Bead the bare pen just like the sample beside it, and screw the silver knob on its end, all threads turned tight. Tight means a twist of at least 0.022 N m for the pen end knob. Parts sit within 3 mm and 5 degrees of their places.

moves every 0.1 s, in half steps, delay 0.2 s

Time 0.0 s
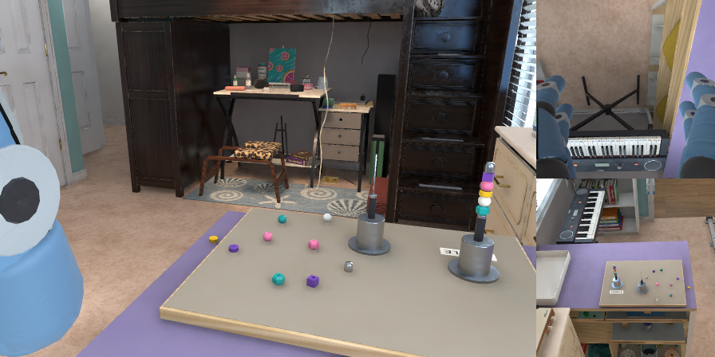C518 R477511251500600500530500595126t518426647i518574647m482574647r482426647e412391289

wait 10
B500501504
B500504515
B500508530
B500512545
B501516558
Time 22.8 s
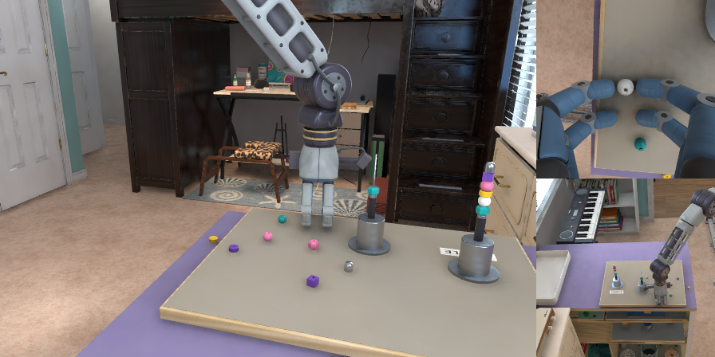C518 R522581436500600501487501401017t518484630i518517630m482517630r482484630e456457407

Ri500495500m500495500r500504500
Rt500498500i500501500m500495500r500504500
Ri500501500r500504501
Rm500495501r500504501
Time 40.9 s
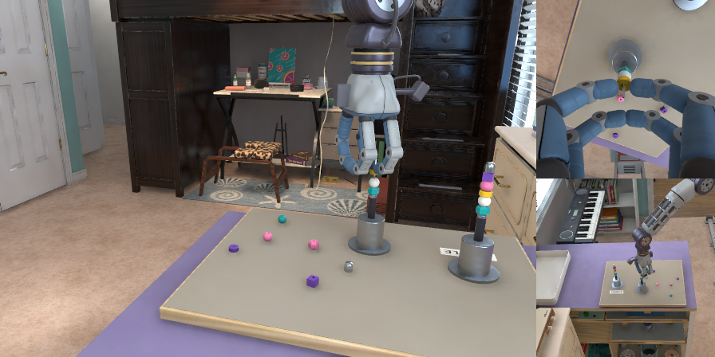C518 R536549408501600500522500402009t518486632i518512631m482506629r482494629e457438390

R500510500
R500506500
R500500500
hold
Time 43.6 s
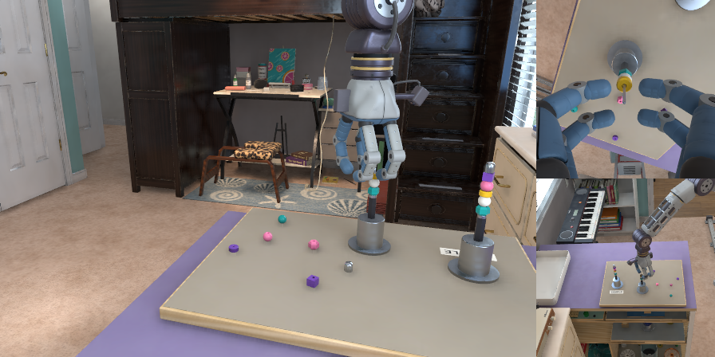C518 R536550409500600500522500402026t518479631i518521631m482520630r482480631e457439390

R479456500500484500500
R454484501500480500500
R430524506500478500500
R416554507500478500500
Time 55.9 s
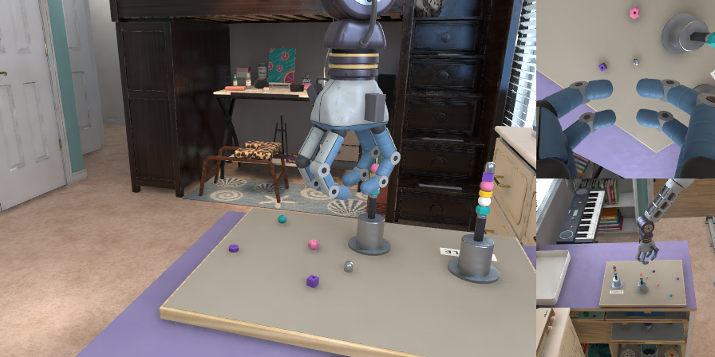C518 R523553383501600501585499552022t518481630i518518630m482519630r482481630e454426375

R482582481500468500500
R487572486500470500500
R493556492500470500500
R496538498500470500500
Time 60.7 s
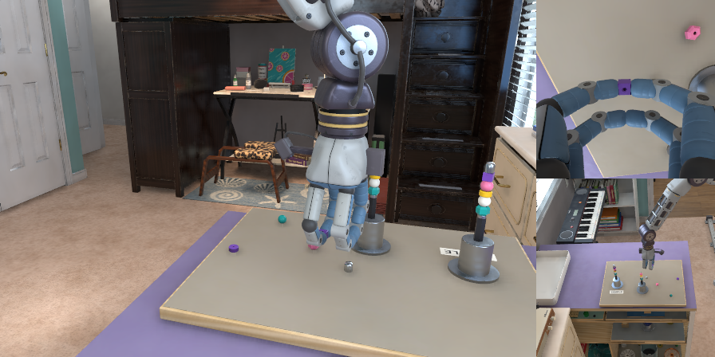C518 R522563382500600500544500590007t518488630i518511630m482506629r482494629e458434375

R547418553500474500500
R553430562500474500500
R557440566500472500500
R559458570500472500500
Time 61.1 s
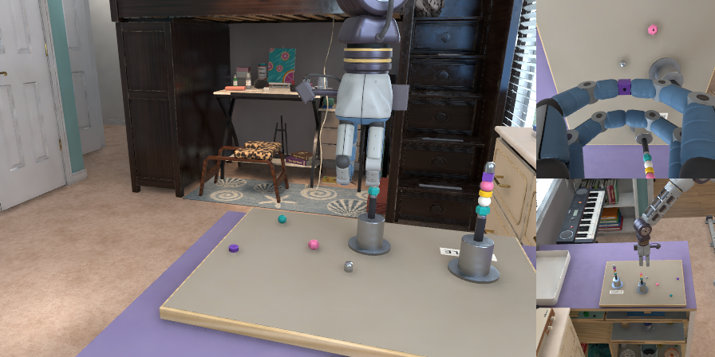C518 R533544394500600500524500597007t518488630i518511630m482506629r482494629e455429382

R556474564500474500500
R544492555500474500500
R532500539500472500500
R519502524500480500500
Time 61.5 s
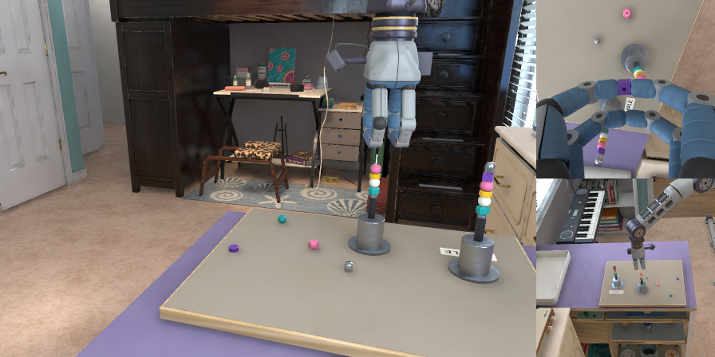C518 R543538407500600499504501600007t518488630i518511630m482506629r482494629e458440388

hold
hold
R502502499502500499500
hold
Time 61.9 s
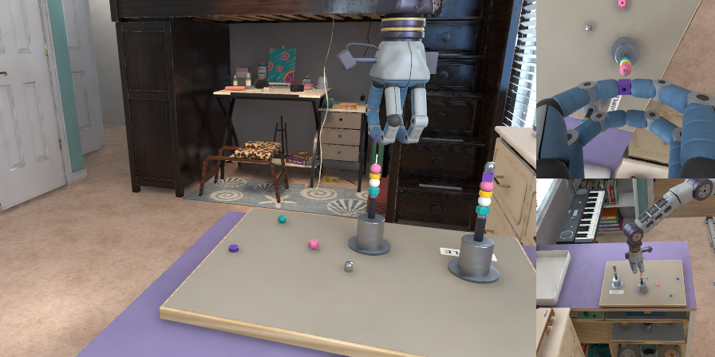C518 R546538410500600499495501600007t518488630i518511630m482506629r482494629e459445390

hold
R498500501
R496504500
R494508501
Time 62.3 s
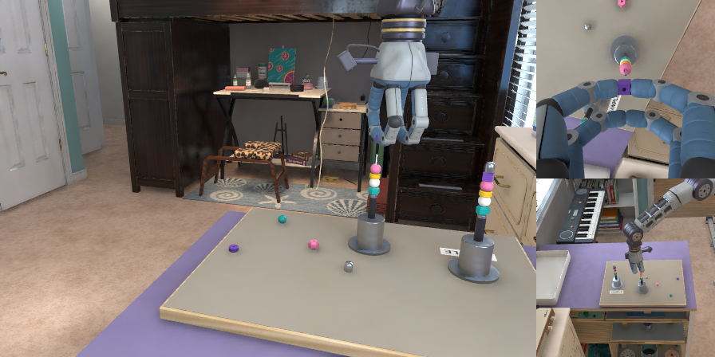C518 R546538410500600500495500600007t518488630i518511630m482506629r482494629e459445390

R497510502
R498512501
R500512500
R500512500
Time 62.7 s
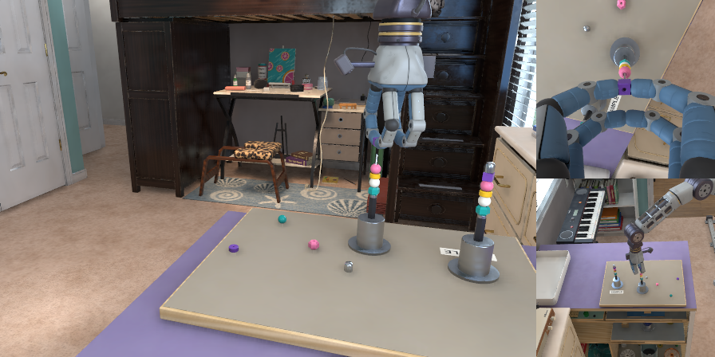C518 R545540410500600500495500600007t518488630i518511630m482506629r482494629e459445390

R500512500
R500514500
R500512500
R500512500
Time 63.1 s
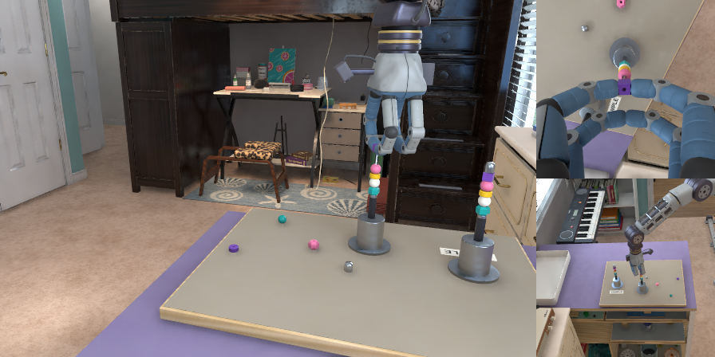C518 R545542410500600500495500600007t518488630i518511630m482506629r482494629e459446390

R500512500
R500512500
R500512500
R498512501
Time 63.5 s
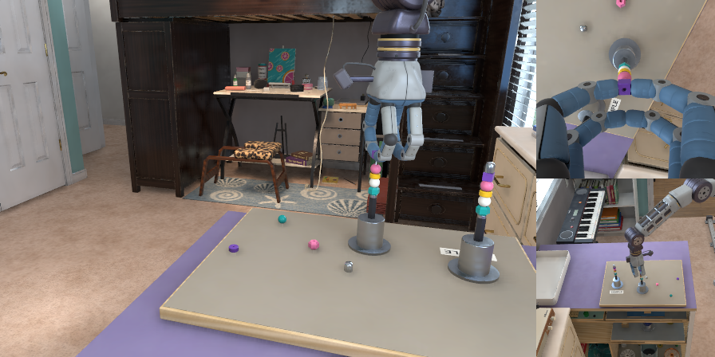C518 R545545410500600500495500600007t518488630i518511630m482506629r482494629e460448390

R498510501
R500506500
hold
hold
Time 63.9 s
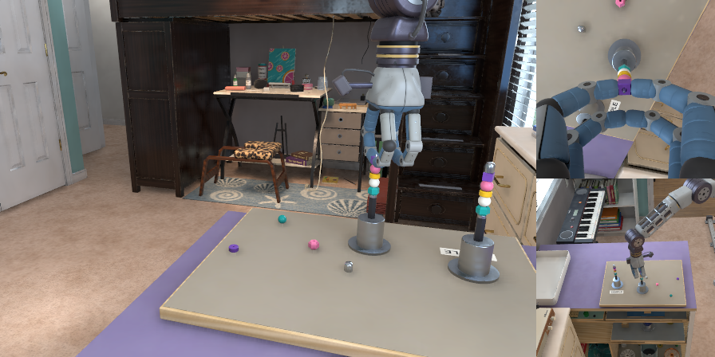C518 R545547410500600500495500600007t518488630i518511630m482506629r482494629e460449390

hold
Rt500503498i500496498m500496498r500504498
Rt500501500i500499500m500499500r500501500
Rt500499500i500501500m500501500r500499500
hold
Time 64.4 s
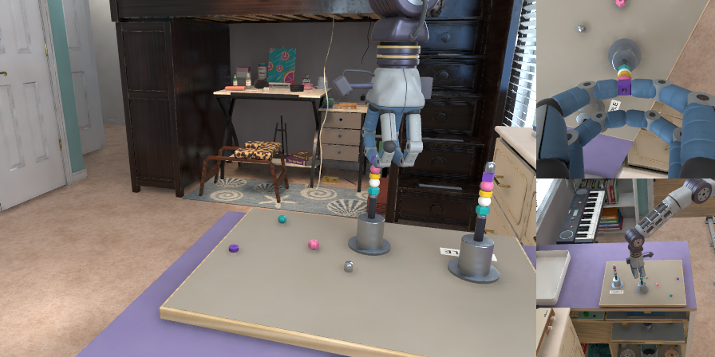C518 R545547410500600500495500600008t518488630i518511630m482506629r482494629e460449390

Rt500498500i500501500m500501500r500499500
Ri500501500m500501500r500499500
R500500500t500494500i500505500m500505500r500495500
Rt500493500i500508500m500511500r500490500
Rt500495500i500506500r500490500
Rt500499500i500503500r500493501
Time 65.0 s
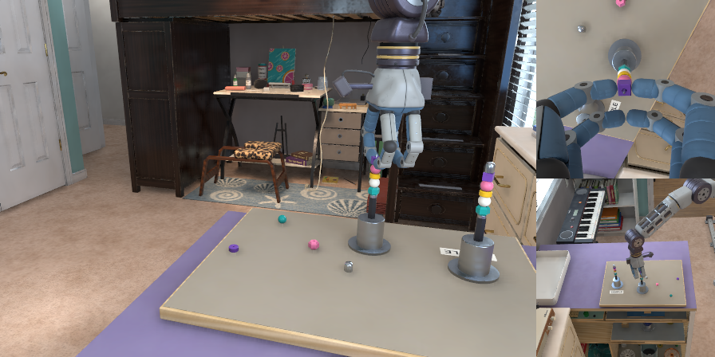C518 R545547410500600500495500600016t518483630i518515630m482509630r482490630e460449390

Rm500504501r500496501
hold
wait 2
R500488500
R499472498498498501500
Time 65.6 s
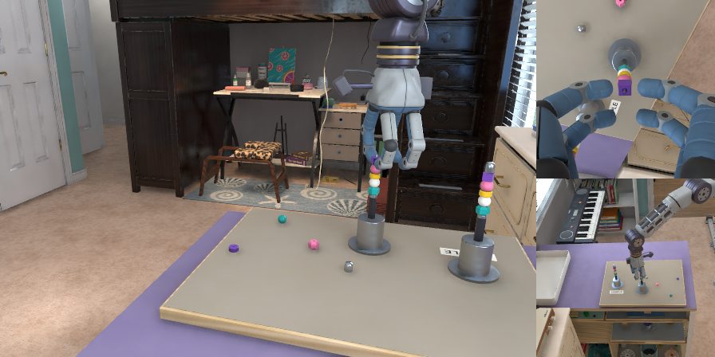C518 R545547410500600500495500600023t518481630i518520630m482519631r482481631e460449390

R494450494498490501500
R489438485500482500500
R476426468500476500500
R466434450501474502500
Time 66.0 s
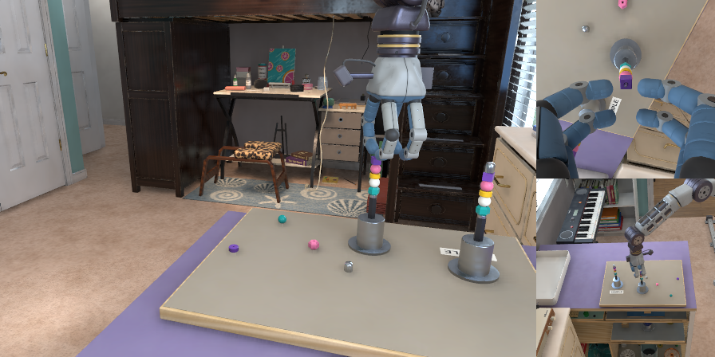C518 R545542410500600499493501600023t518481630i518520630m482519631r482481631e459446390

R457472439501474502500
R458518436500476500500
R463562450498476501500
R475586466498476501500
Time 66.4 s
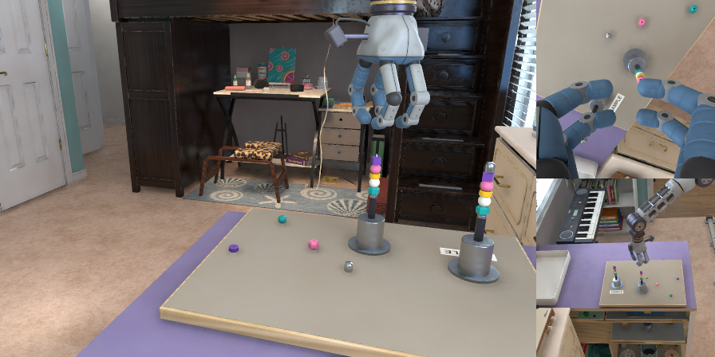C518 R539530401500600500476500597023t518481630i518520630m482519631r482481631e454429385

R483602480500476500500
R487602486500476500500
R490602492500474500500
R494604497500474500500
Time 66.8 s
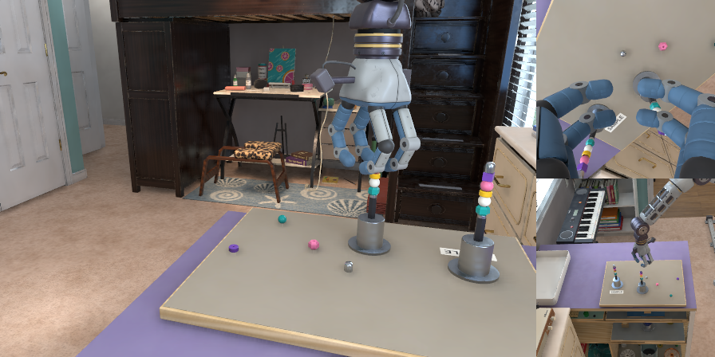C518 R533546393500600500460500592023t518481630i518520630m482519631r482481631e456431381

R495596499500476500500
R496584500500476500500
R497562502500476500500
R498542504502476499500
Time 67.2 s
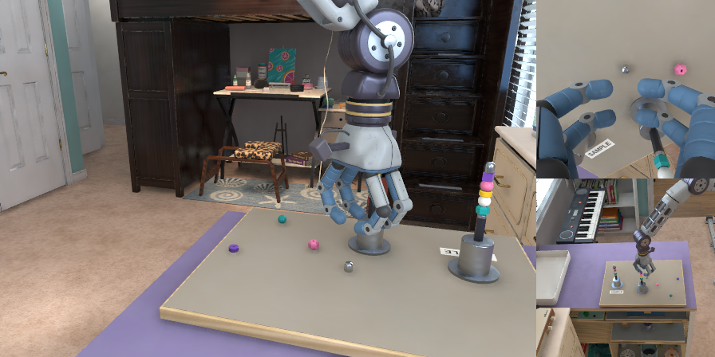C518 R531566392499600499444500583023t518481630i518520630m482519631r482481631e460443381

R499520503
R500506500500494500500
hold
hold
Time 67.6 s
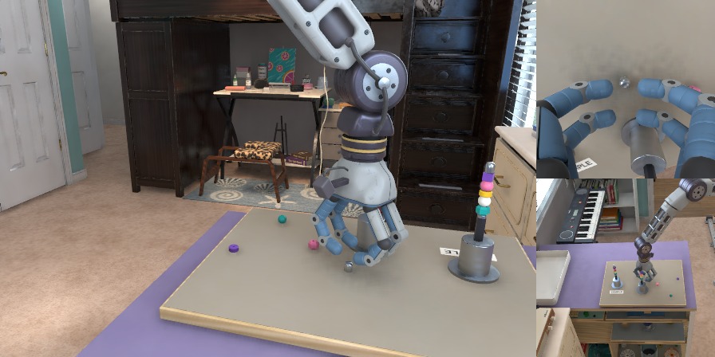C518 R531576392500600500432500574023t518481630i518520630m482519631r482481631e462450382

hold
R504502502
R506506506
R506510506
R501512502
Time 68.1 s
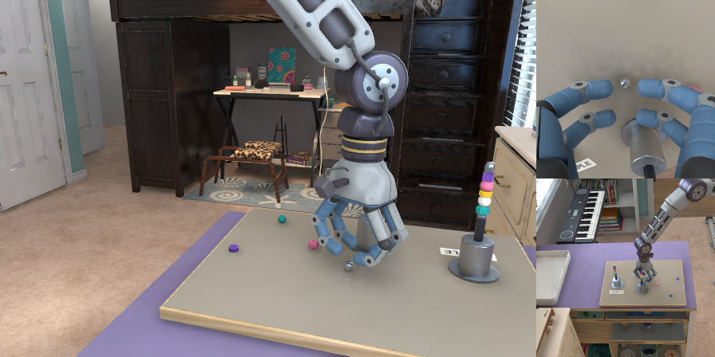C518 R531576393499600500432500573023t518481630i518520630m482519631r482481631e462451382

R500512500
R500512500
R500512500
R500512500
